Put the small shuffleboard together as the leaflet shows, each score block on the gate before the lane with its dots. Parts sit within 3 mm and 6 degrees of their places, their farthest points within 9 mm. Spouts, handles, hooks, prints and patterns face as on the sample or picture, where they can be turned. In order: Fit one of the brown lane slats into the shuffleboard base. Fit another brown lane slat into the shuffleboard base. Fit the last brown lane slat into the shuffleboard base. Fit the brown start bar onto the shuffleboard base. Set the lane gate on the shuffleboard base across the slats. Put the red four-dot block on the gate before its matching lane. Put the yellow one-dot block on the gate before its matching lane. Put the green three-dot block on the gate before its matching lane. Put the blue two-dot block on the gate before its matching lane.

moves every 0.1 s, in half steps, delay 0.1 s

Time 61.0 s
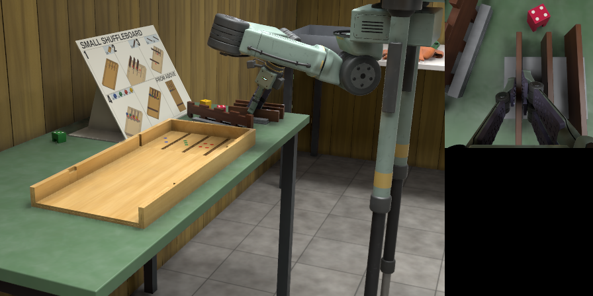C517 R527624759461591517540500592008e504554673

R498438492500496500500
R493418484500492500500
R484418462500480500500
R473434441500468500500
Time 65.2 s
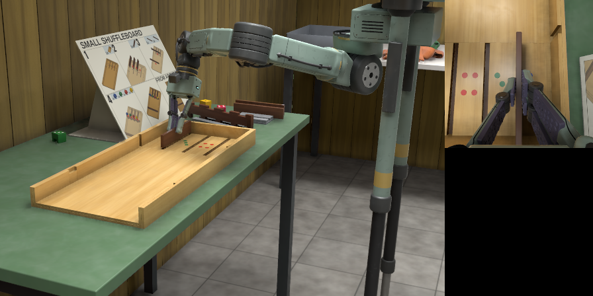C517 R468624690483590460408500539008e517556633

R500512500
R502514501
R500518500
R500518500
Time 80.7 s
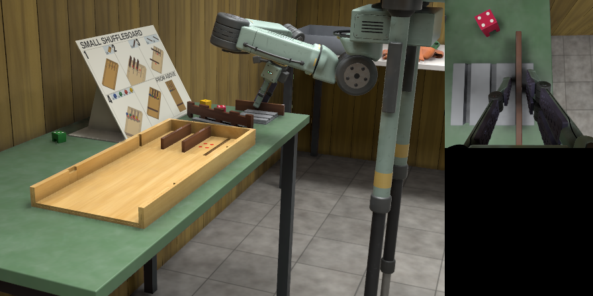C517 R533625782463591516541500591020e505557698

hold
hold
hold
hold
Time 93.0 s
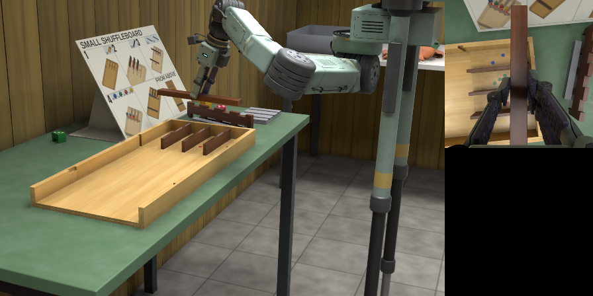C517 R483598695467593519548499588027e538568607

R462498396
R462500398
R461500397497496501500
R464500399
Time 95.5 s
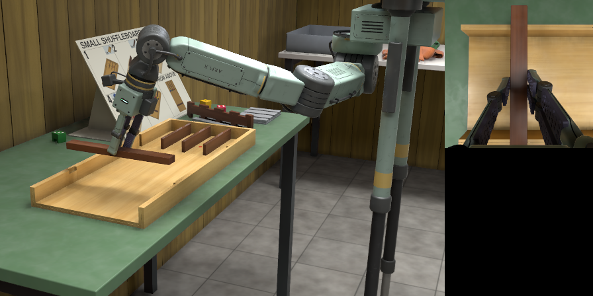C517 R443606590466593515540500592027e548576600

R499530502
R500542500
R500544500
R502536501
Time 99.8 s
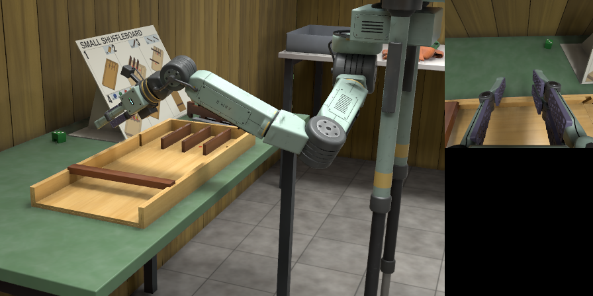C517 R430604637426556536544500590040e557606600

R533498549497504493500e504498498
R545496571496506491500e505494496
R552496582495506490500e500486496
R558496588494506487500e499480494
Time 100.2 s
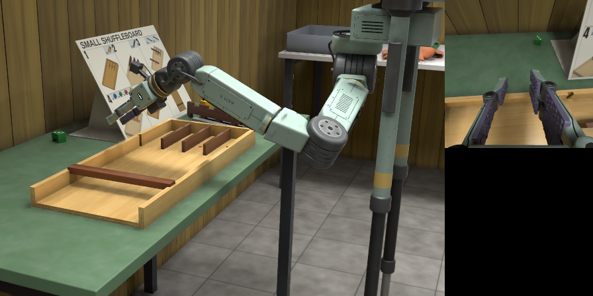C517 R438604648430561537547500588036e558605599

R559496591494506487500e489476498
R557496590494506487500e484474499
R559496591492508486500e478472501
R557496590494508487500
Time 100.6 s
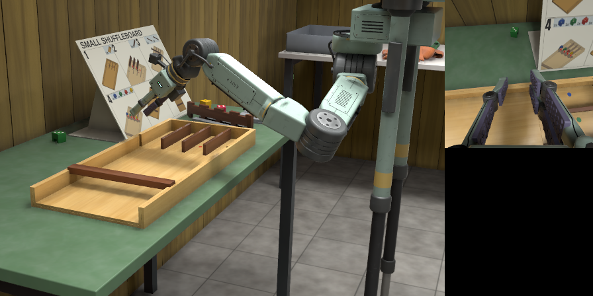C517 R449603665436568537550500587036e556601599

R557494590493508489500
R560494592493508489500
R557496590494506487500
R558496593494506487500
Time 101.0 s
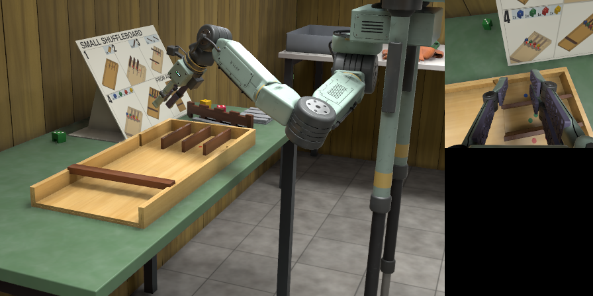C517 R464602687445576535554500584036e547592601

R559496591491508487500
R559496591491508487500
R559498591493506489500
R560498592493506489500
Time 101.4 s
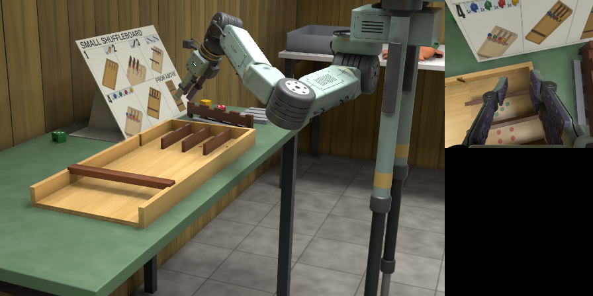C517 R475601704453582533558500582036e538584607

R558500588493508489500
R558500588493508489500
R559504591491506487500
R555508586493506489500
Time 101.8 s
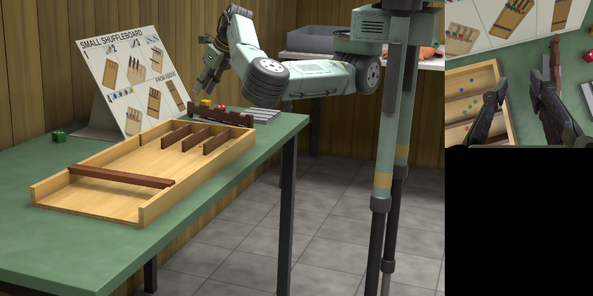C517 R488601724461587530562500579036e524574619

R548516575494506491500
R538520559495506492500
R524524534
R507522511
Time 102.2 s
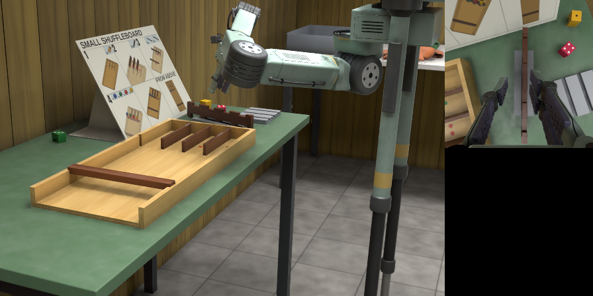C517 R499604740469591527565500576036e513567635

R502514501
hold
R500500500500500500500
hold
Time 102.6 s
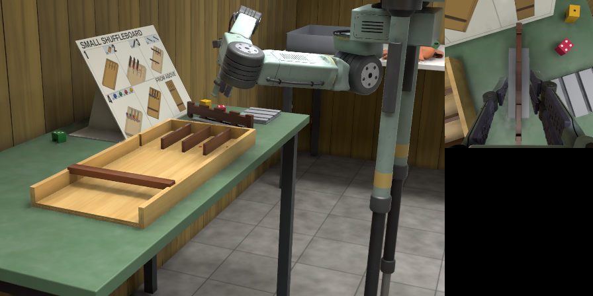C517 R500607741469591527565500576036e512569636

R500502500
R500516500
R500534500
R500552500
R500560500e498538499
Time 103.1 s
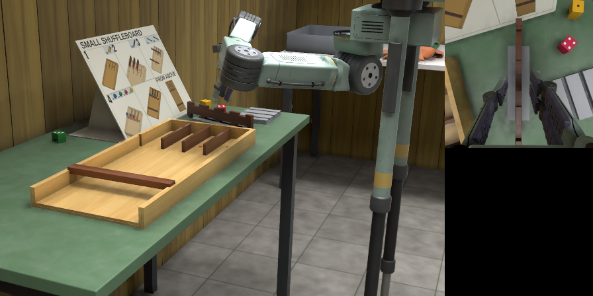C517 R500614741469591527565500576036e512572636

R500550500
R501532498500500500464
R501516498
R500508500
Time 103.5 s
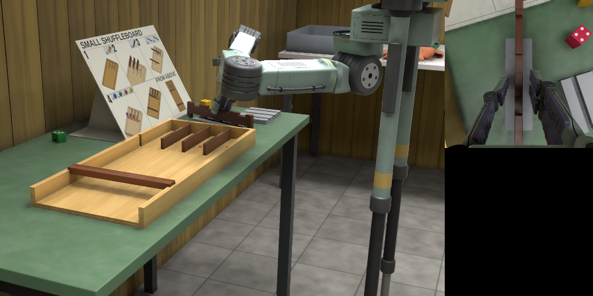C517 R500622741469591527565500576029e512577635

hold
hold
hold
R500484500
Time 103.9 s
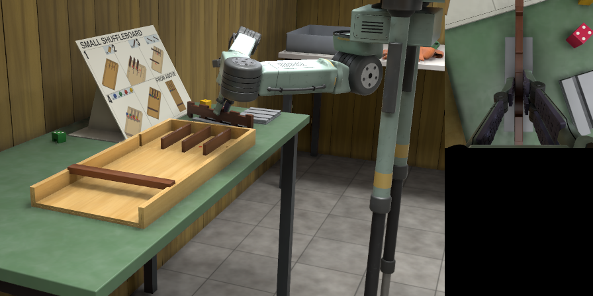C517 R500622741469591527565500576012e512577635

R498468496
R494448480500498500500
R488436459500496500500
R480446431500492500500
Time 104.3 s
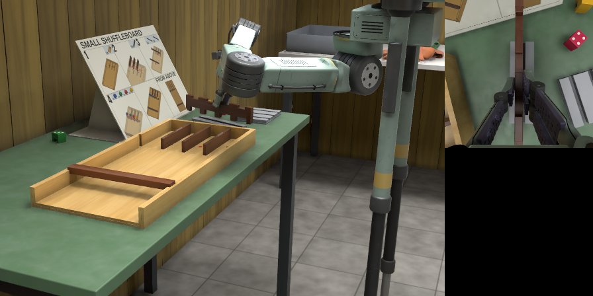C517 R499614738469591526564500577012e513574634

R473464408500490500500
R469476395500488500500
R470480394500488500500
R470484396497488501500
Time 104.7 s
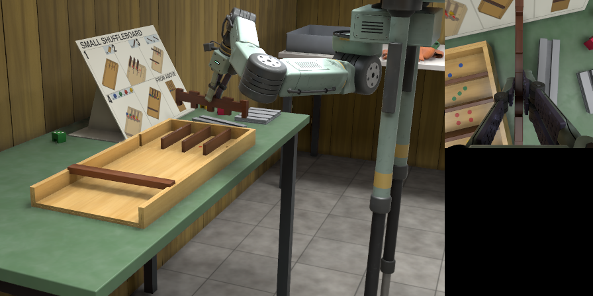C517 R493606718467591525558499581012e524573619

R467486394497488501500
R468488393500488500500e568524448
R468488393500488500500
R467490394498488499500
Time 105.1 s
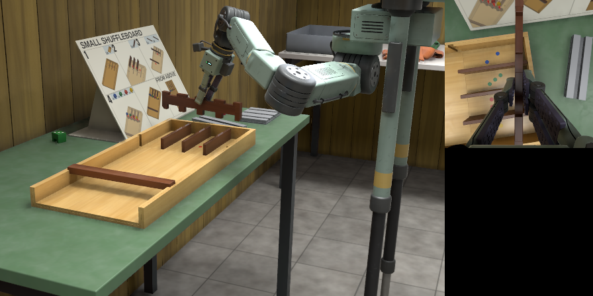C517 R485603693465591521550499586012e543578603

R469492395498488499500
R470498396500488500500
R469502398499488502500
R474514413499490502500
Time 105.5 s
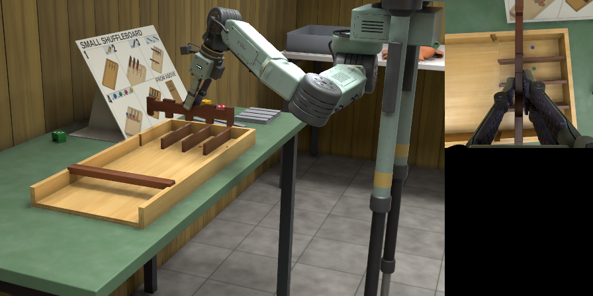C517 R479602673464591518544499590012e552581598

R481526436499492502500
R489530465
R496524491
R500514500
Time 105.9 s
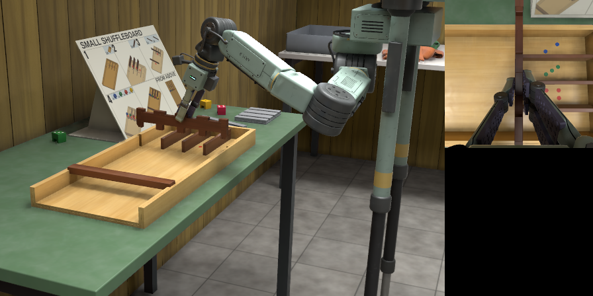C517 R475607661462591516540500592012e560585595

hold
hold
R502506501501500498500
R502514501
R502520501
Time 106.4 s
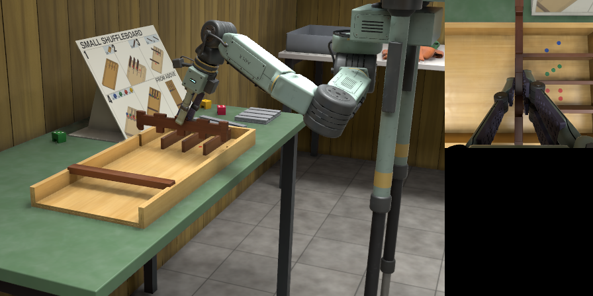C517 R475609661463591517539499592012e560587595

R502522501
R500524500
R500528500
R500532500
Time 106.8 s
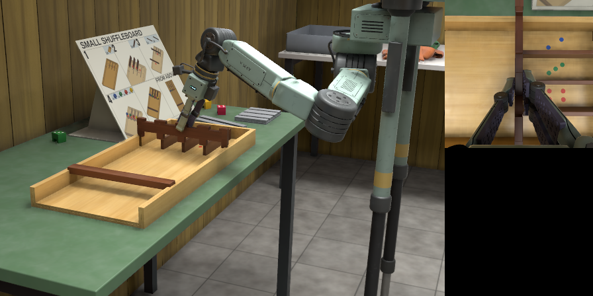C517 R475614661463591517539499592012e561589595

R502536501
R500540500499500497500
R500536500
R500526500
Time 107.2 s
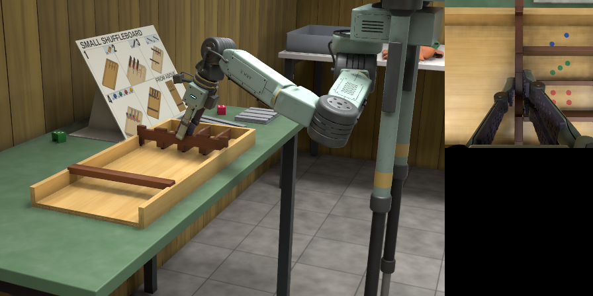C517 R475619661463591516539500592012e562593595

R500520500e502514501
Re502514501
hold
hold
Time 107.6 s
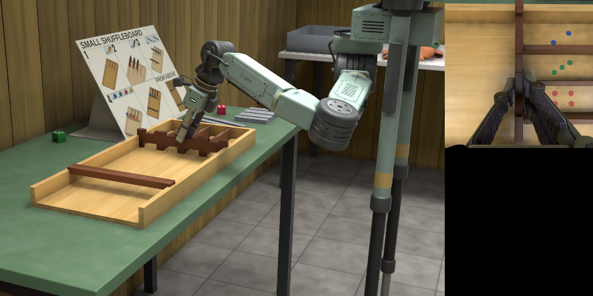C517 R475621661462591517539499592012e562594595

R500512500
R500504500499500497510
R502502501499500497509
hold
hold
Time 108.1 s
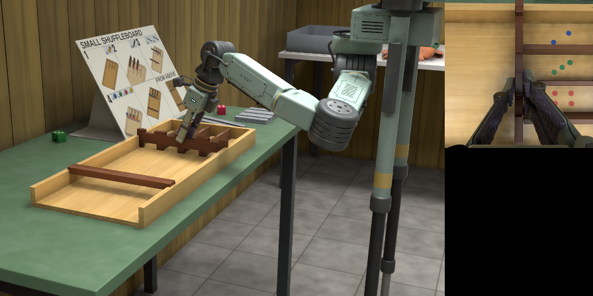C517 R475621661463591517539499592015e563594595

R498496499500500500508
R498486499
R501470503
R503446514500498500500
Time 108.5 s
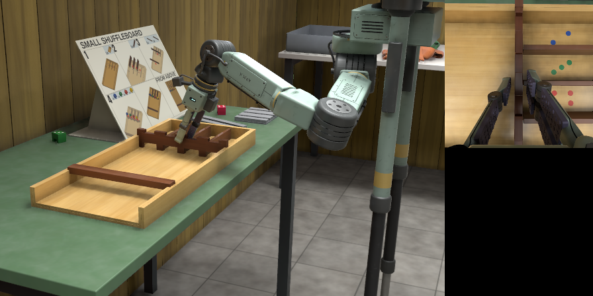C517 R475619661463591517539499592029e562592595

R507430530500496500500
R512436560500492500500
R517450586500490500527
R519468597500490500500
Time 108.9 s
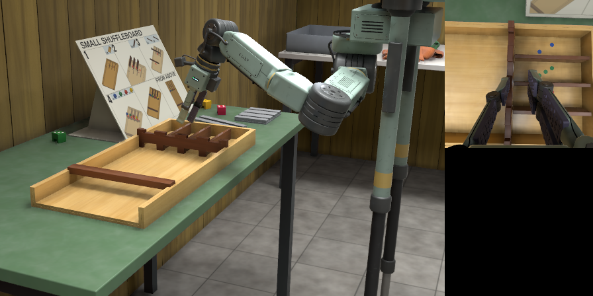C517 R477605671462591515535499594029e552581598

R522478601500488500500
R521484603500488500500e423460548
R521488603500488500500
R520494604502488501500
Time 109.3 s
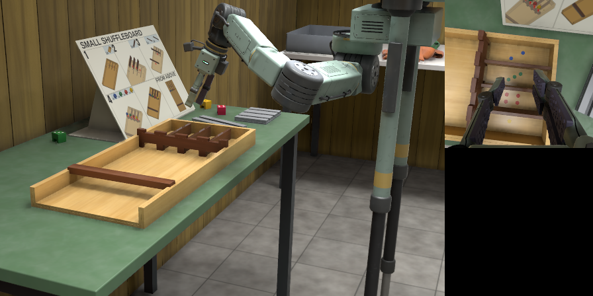C517 R482601693461591511527500596055e536571608

R521496603502488501500
R522496604500488500500
R522498604500488500500
R523500606502490501500
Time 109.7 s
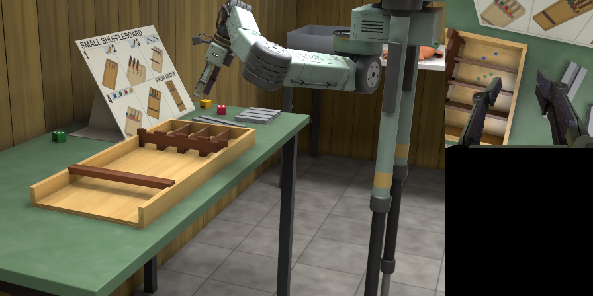C517 R486600712460591508519500598056e524564621

R521502603502490501500
R521502605502488501500e447474611
R521504603500488500500e455480613
R522506604500488500500e463482616
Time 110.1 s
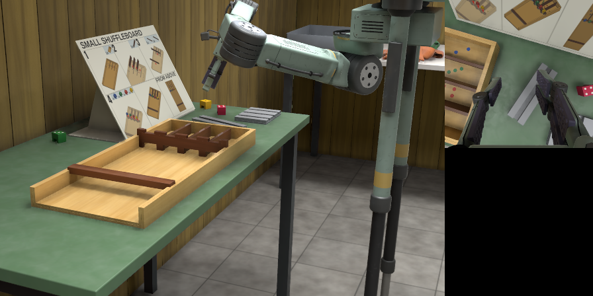C517 R492600738459591504509500600056e509555650

R522508604502488501500
R521512603502488501500
R521516603502490501500
R520524600501490503500
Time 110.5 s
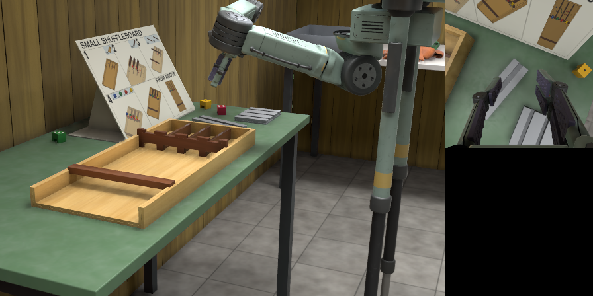C517 R497602761459591499499500600056e505552676

R520534593501490503500
R515544573502492501500
R510550551
R504544524501498498500
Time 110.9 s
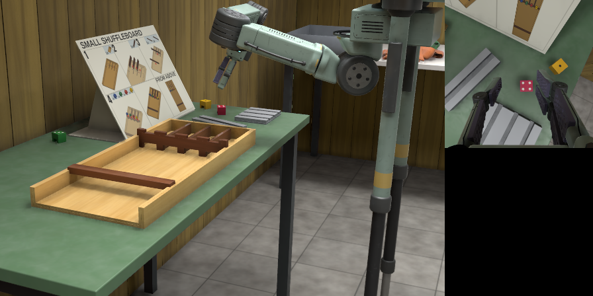C517 R501610779458591496492500600056e505555694

R501530506
R498514499
hold
hold
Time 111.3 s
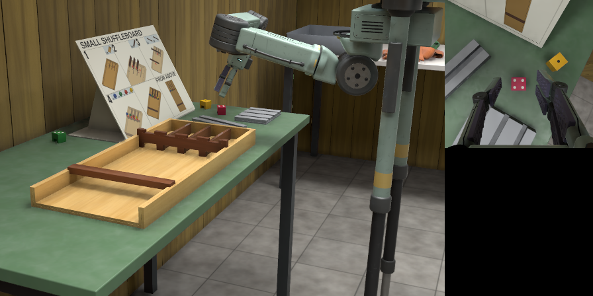C517 R501615781458591496492500600056e505557695

R500500500
R500504500
R502516501
R503532499
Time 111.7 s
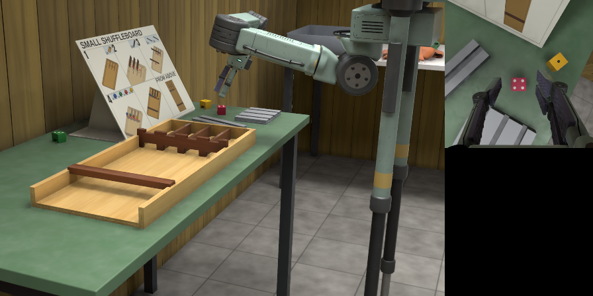C517 R501616781458591497492500600056e505557695

R500548500501502503500
R500556500
R502546501
R501530498500500500460
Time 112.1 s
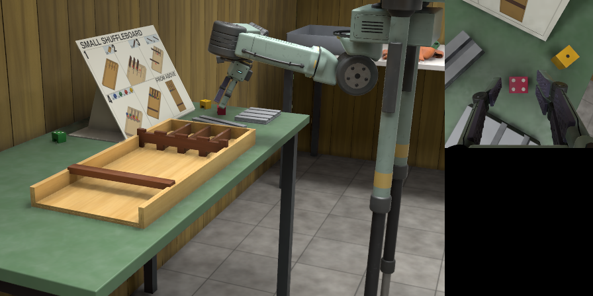C517 R502626781457590497493500600056e504562696

R500514500500500500460
R500508500500500500460
R500504500500500500460
R500500500501500498460
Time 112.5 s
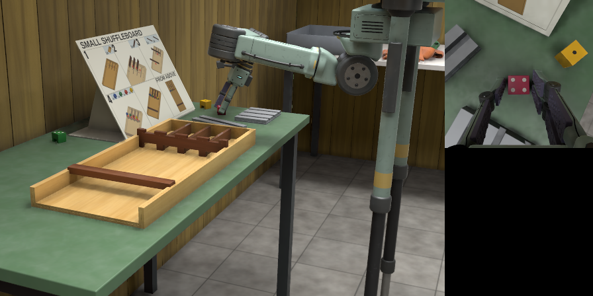C517 R502630781457590497493500600039e503564696

R500498500501500498465
R500500500500500500500
hold
hold
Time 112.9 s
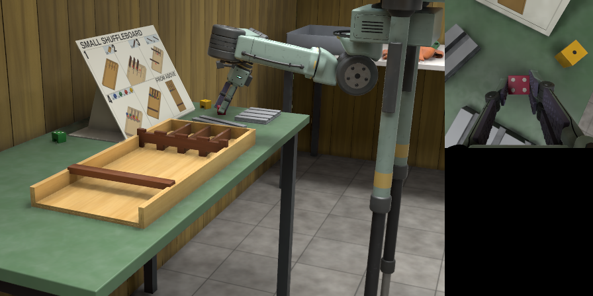C517 R502630781458590497493500600031e503564696

hold
R499486497
R499472487
R494464456500504500500e496486450
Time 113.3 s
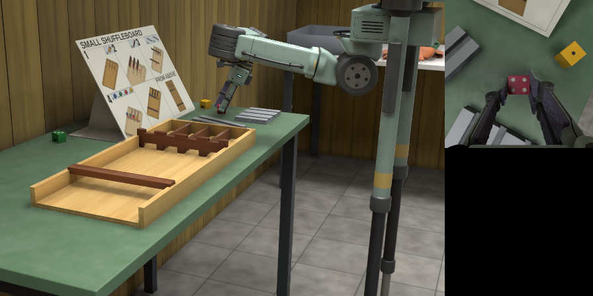C517 R502628780457590497493500600030e503563696

R489462427500508500500
R484466405500512500500
R485472396498512499500
R484478391498512499500
